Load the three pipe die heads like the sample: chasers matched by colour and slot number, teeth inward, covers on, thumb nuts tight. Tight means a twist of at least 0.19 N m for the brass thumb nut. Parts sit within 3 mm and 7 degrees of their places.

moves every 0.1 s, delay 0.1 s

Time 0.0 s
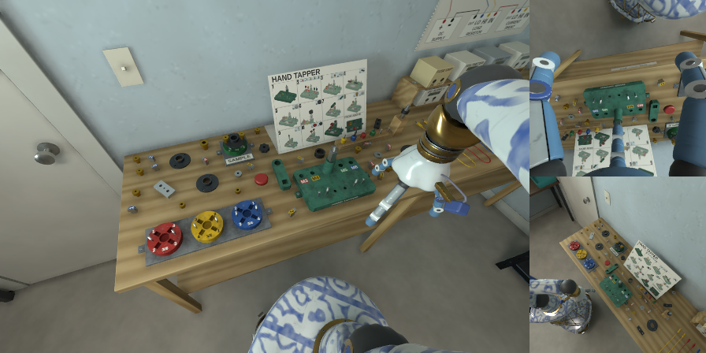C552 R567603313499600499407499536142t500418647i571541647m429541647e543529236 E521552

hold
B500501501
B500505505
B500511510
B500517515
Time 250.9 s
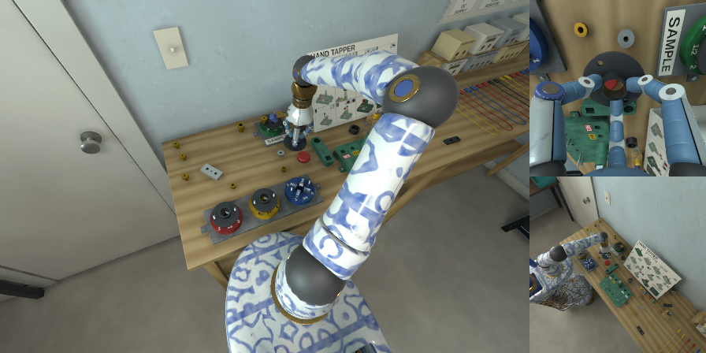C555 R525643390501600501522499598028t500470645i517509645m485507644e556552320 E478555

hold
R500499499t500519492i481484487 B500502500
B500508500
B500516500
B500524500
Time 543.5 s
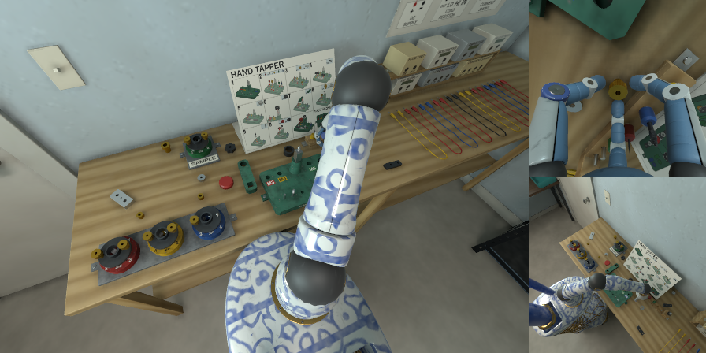C555 R559661400500600500459500591033t500475646i521513646m480512647e539557333 E478555

Rt500504500i496497500m505497499
Rt500504500i496497500m505497499
Ri496497500m505497500
Rt500504500i499500500m499500500
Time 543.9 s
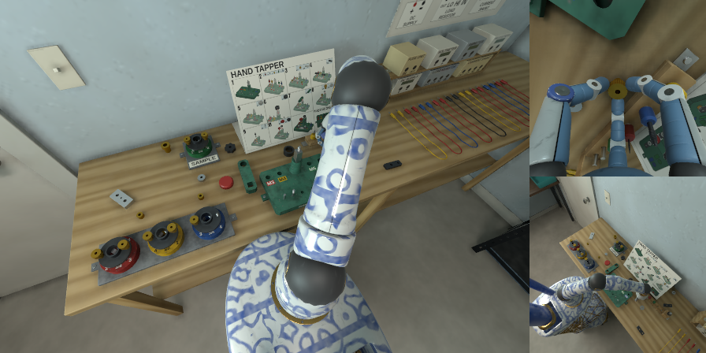C555 R559661400500600500459500591023t500480646i517510647m484509647e539557333 E478555

Rt500503499i495497498m505497498
Rt500510495i485491492m515492491
Rt500517491i476486485m525486484
Rt500519489i474485482m526486481
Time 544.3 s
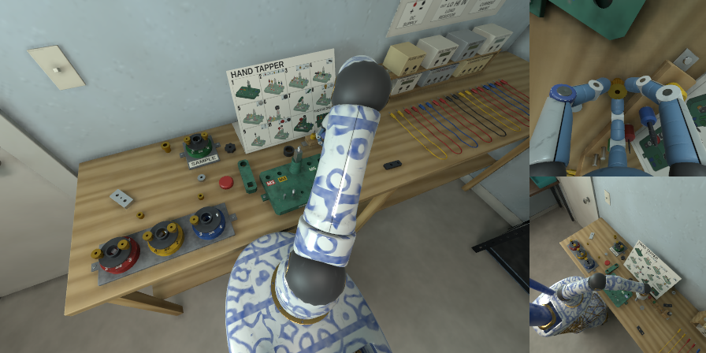C555 R559661400500600500459500591020t500481646i516509647m485508646e539557333 E478555

Rt500519490i475486483m525486483
hold
hold
R500485500
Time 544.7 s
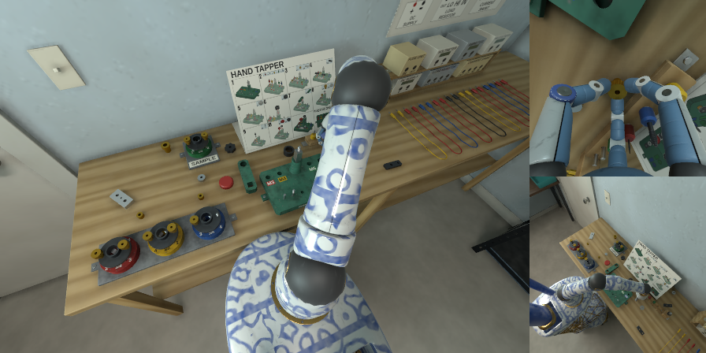C555 R559661400500600500459500591018t500482645i515509646m486507646e539557333 E478555

R500468500
R500450499
R499438498500498500500
R491435493500490500500
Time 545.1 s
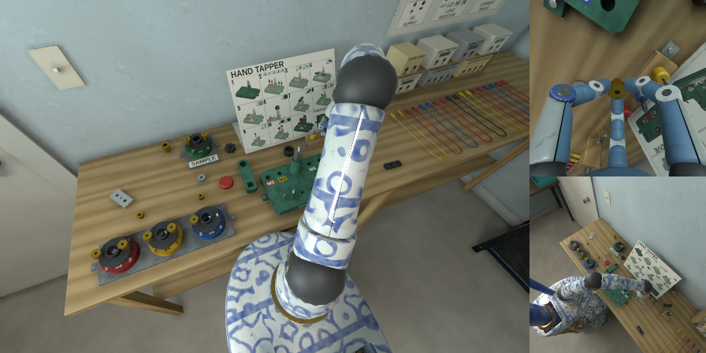C555 R559649400500600500459500591018t500482645i515509646m486507646e537552329 E478555

R480441486499479500500
R466454477499466500500
R455466471499456500500
R450478467499451500500
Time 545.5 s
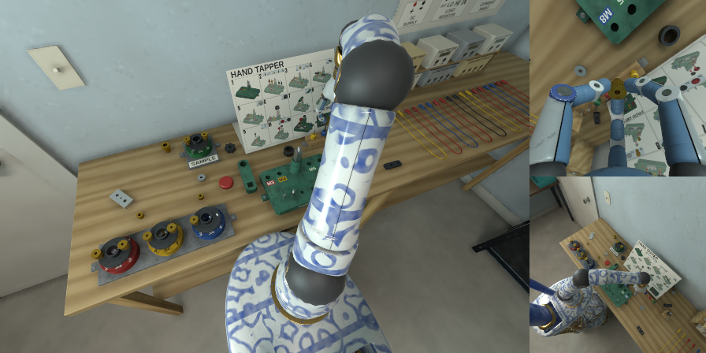C555 R551625394500600501435499576018t500482645i515509646m486507646e533542317 E478555

R448486466499449500500
R447493465499449500500
R446497464499449499500
R446500462499449499500i476485483m525488483
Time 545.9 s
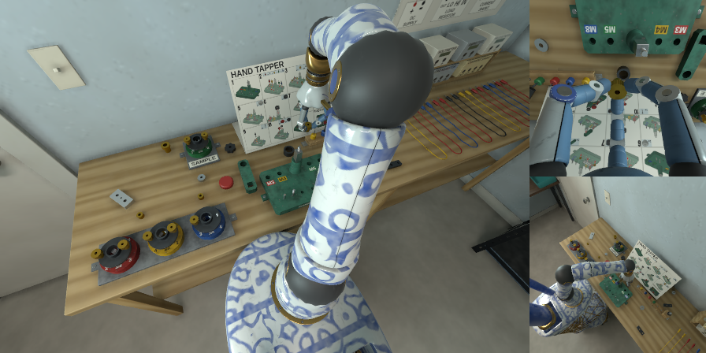C555 R527618378500600501400500504018t500482645i515509646m486507646e527533301 E478555

R445500460498449500500
R445500458498450500500
R445500456499450500500
R445500454499449500500
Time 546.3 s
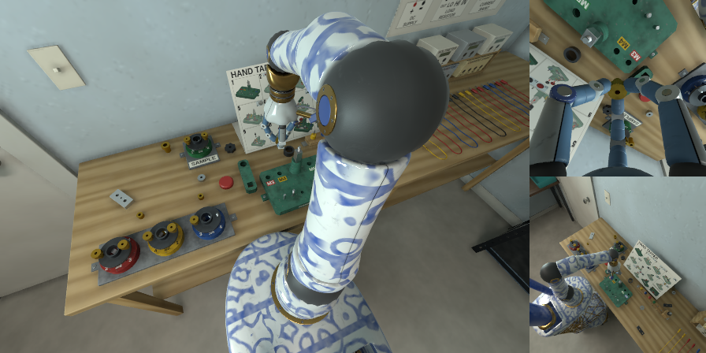C555 R505618360501600501424501436018t500482645i515508646m486508646e521529286 E478555

R446500453499449500500
R447501452499449500500
R448504451499450500500
R451512451498451500500
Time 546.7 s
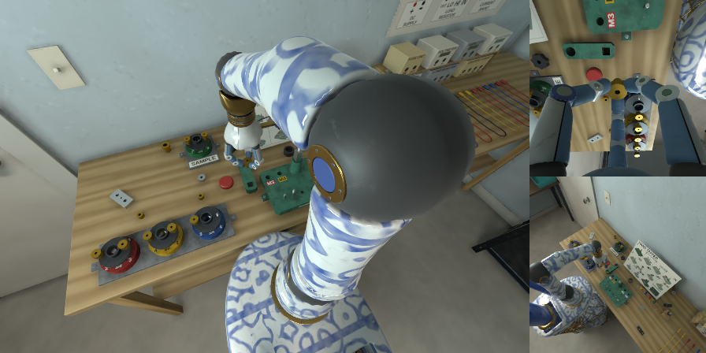C555 R482618340501600502488502401018t500482645i515508646m486508646e518528273 E478555

R455523452498452500500
R463538460499459501500
R472548470499469501500
R482546482499481501500
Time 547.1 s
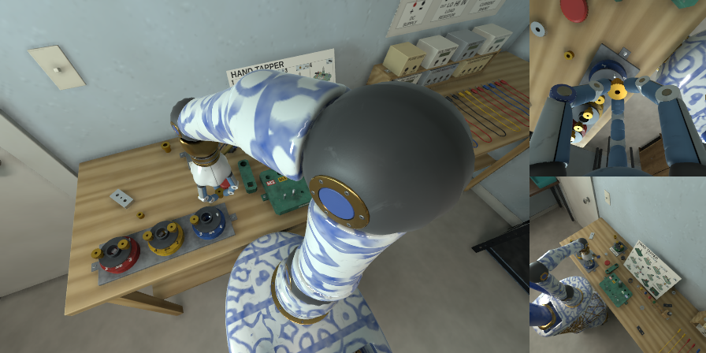C555 R465630322501600501549500413018t500482645i515508646m486508646e516528271 E478555

R491536491499491502500
R497520496
hold
hold
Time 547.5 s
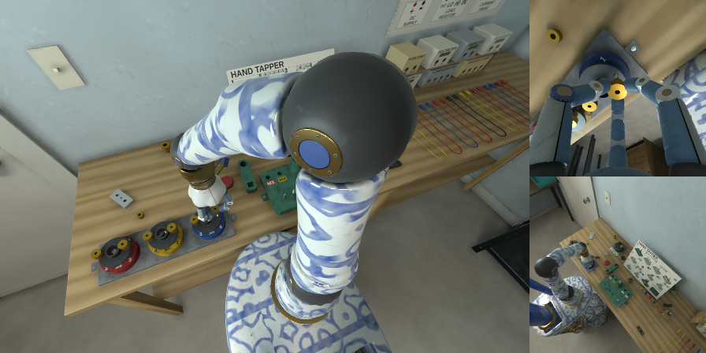C555 R462643318500600500559500420018t500482645i515508646m486508646e513529281 E478555

hold
R500503502
R499505502
R499505502
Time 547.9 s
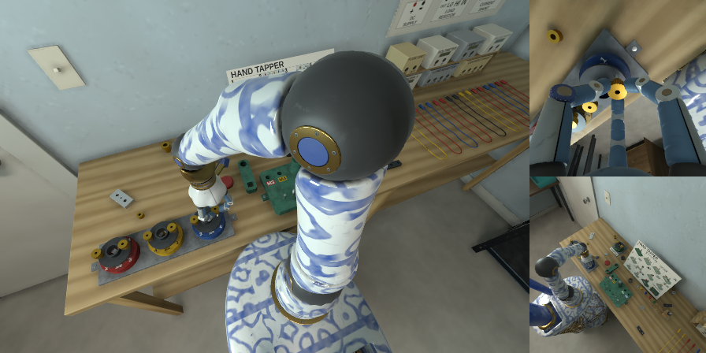C555 R462644319499600500559500419018t500482645i515508646m486508646e513529282 E478555

R500503500
R501503500
R500503500
R500503500
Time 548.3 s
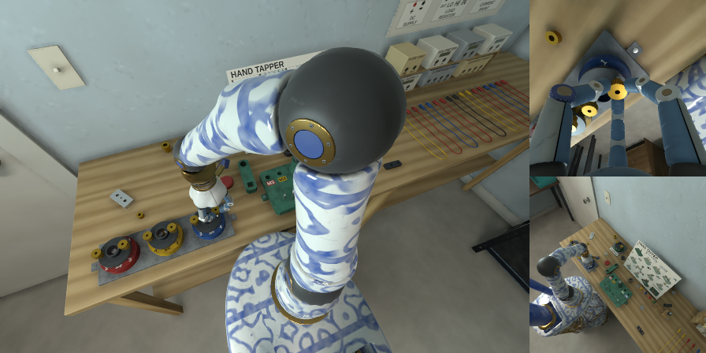C555 R462645319499600500559500419018t500482645i515508646m486508646e513529284 E478555

R500502500i475487483
R500501500
R500501500
hold
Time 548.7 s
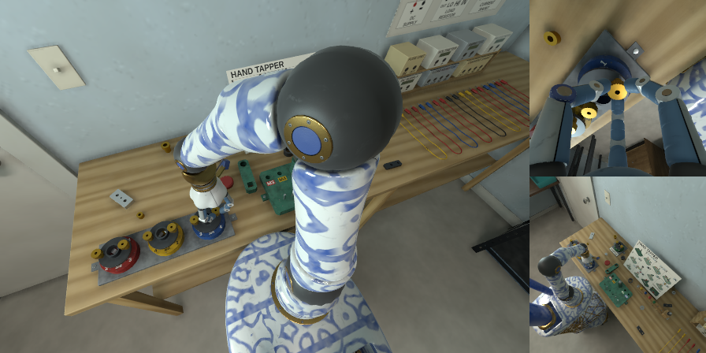C555 R462646319499600500559500419018t500482645i515509646m486508646e512529285 E478555

hold
R499501501
R498503502
R498503502
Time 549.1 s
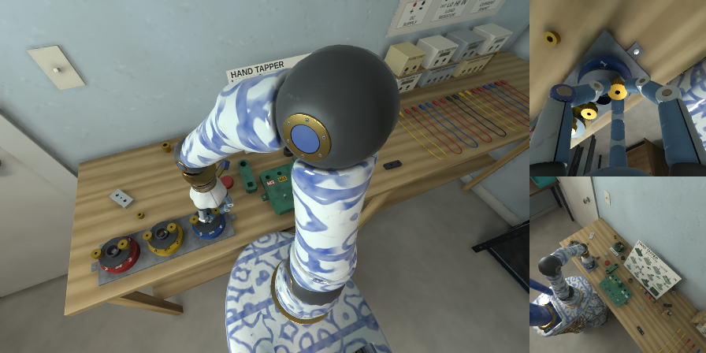C555 R462647319499600500559500419018t500482645i515509646m486508646e512529285 E478555

R499503502500504500500
R499501502501523500500
R499501502500543500500
R499501502500554501500
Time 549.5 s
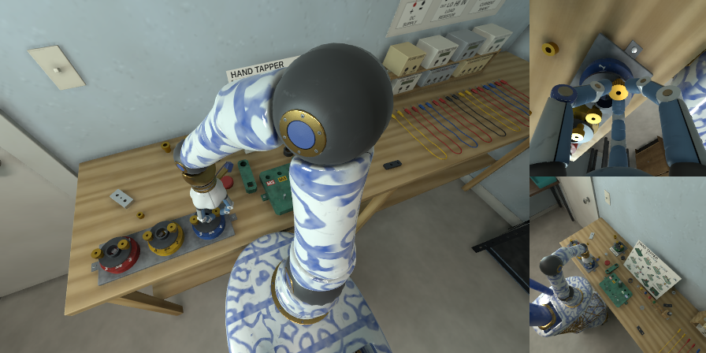C555 R462648319500600500540500408018t500484645i515510646m487509646e511530287 E478555

R500501502500556501500t500516491i475485483m524485483
R501501502500557501500
R501501502500557500500
R501501501500557500500
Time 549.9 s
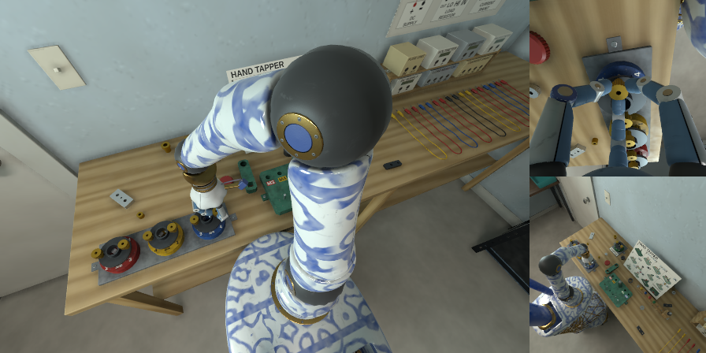C555 R462648320500600500460500408018t500484645i515510646m486509646e511529286 E478555

R501501501500556501500
R501501501500556501500
R501501501500557500500
R501501500500557500500
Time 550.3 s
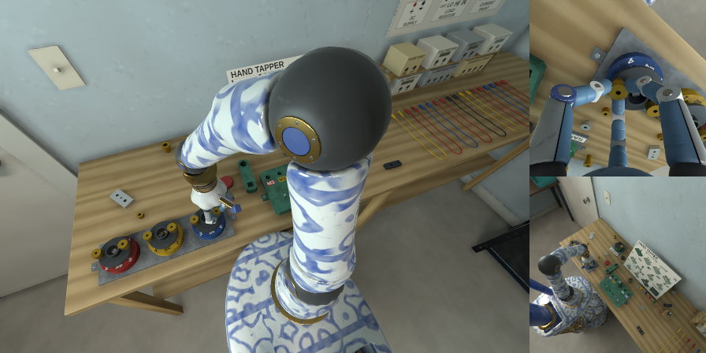C555 R462648320500600500406500466018t500483645i515509646m486509646e511529285 E478555

R502501500500557501500
R502501499500557501500
R501501499500557500500
R501501499499556500500
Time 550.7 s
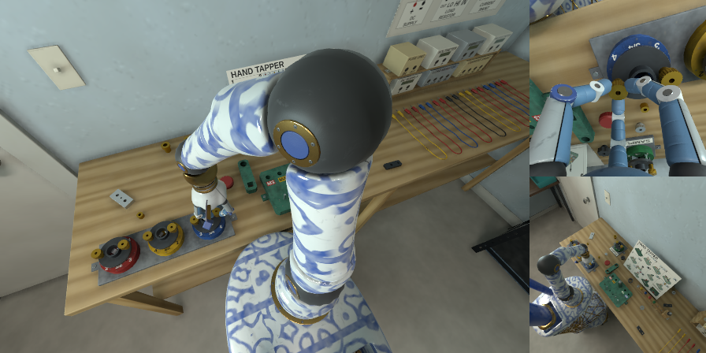C555 R462648319500600500412500547018t500483645i515509646m486509646e510529284 E478555

R500501498500556501500
R500501498500557501500
R500501498500557501500
R499501498499557501500
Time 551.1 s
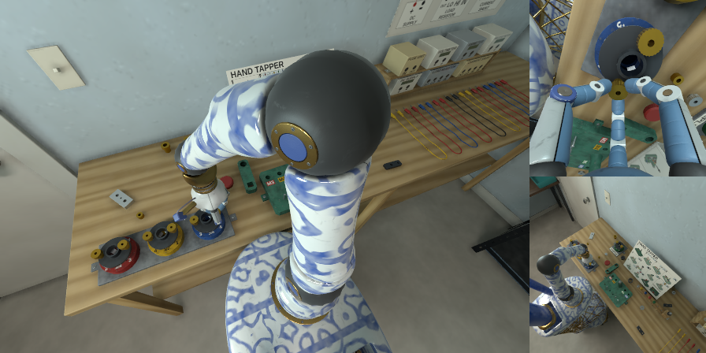C555 R462648319500600501465499594018t500483645i515510646m486509646e510529283 E478555

R499500498499557501500
R499500499500556500500
R498501499500556500500
R498501499500556501500
